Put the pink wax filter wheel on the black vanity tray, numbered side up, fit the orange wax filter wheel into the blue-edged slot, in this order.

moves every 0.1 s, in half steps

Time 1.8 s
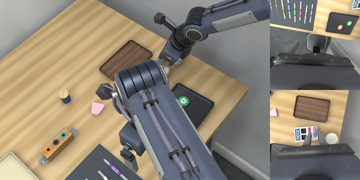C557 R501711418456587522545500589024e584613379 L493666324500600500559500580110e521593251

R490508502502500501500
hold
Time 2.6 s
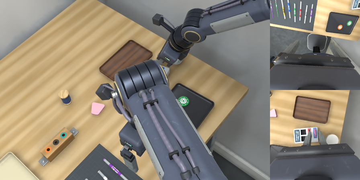C557 R499713418455587522545500589024e583614380 L493666323500600500559500580110e521593251

hold
hold
R503508497500500500496
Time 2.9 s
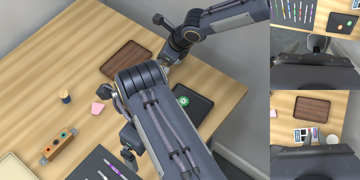C557 R499713418455587522545500589024e583614380 L493666323500600500559500580110e521593251

R503520497
R503528497
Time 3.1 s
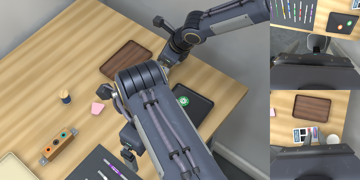C557 R500715418455587522545500589024e582615380 L493666323500600500559500580110e521593251

R503526497
R503522497
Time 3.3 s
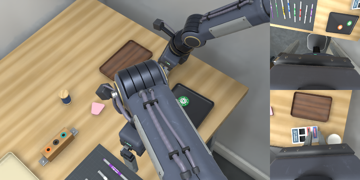C557 R500718418455587522545500589020e581616381 L493666323500600500559500580110e521593251

R503518497
R500510497
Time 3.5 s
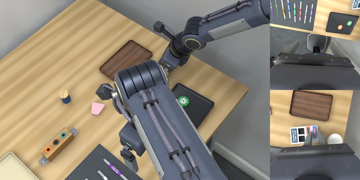C557 R500720418455587522545500589020e580617381 L493666323500600500559500580110e521593251

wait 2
R501498498500500500480
hold
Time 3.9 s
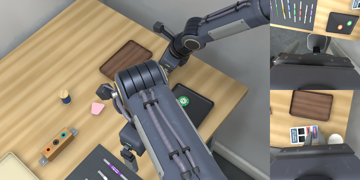C557 R500720418455587522545500589020e580617381 L493666323500600500559500580110e521593251

hold
hold
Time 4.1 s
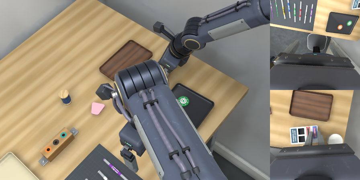C557 R500720418455587522545500589009e580617381 L493666323500600500559500580110e521593251

hold
hold
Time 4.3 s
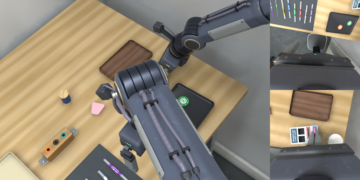C557 R500720418455587522545500589004e580617381 L493666323500600500559500580110e521593251

hold
hold
R501480498
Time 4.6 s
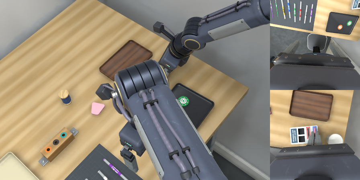C557 R500720418455587522545500589004e580617381 L493666323500600500559500580110e521593251

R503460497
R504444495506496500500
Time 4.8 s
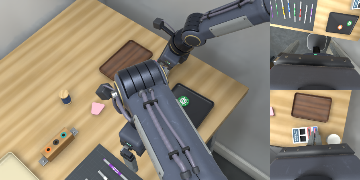C557 R500715418455587522545500589004e581615380 L493666323500600500559500580110e521593251

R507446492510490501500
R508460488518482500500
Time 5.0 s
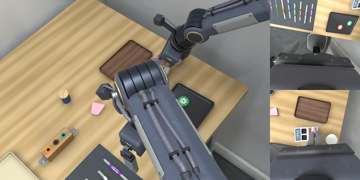C557 R500710417454585524541496591004e584612378 L493666323500600500559500580110e521593251

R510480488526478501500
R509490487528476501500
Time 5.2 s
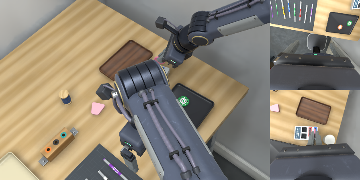C557 R501709416452583528535489593004e584609375 L493666323500600500559500580110e521593251

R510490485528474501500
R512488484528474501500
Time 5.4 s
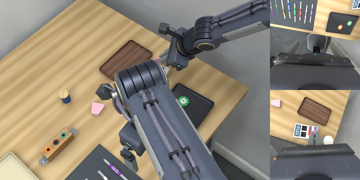C557 R502708414449579532524477594004e584607372 L493666323500600500559500580110e521593251

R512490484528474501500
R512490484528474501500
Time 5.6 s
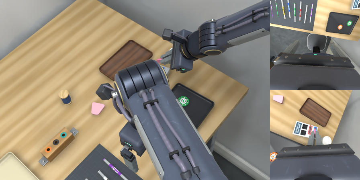C557 R503707413445576535515468593004e581604367 L493666323500600500559500580110e521593251

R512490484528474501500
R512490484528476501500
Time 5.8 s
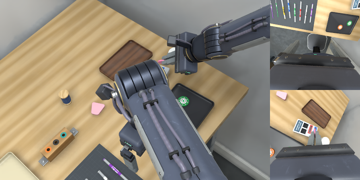C557 R505706411442572537506459591004e577602359 L493666323500600500559500580110e521593251

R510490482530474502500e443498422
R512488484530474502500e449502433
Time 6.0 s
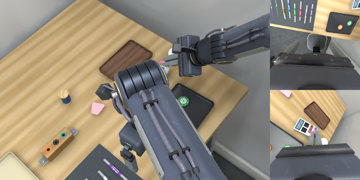C557 R505705409437568539498449586004e572602352 L493666323500600500559500580110e521593251

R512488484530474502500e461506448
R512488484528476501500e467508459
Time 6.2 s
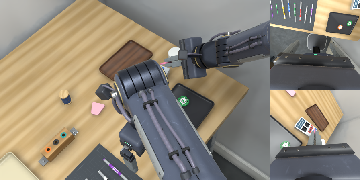C557 R506704408434564539493443582004e568602346 L493666323500600500559500580110e521593251

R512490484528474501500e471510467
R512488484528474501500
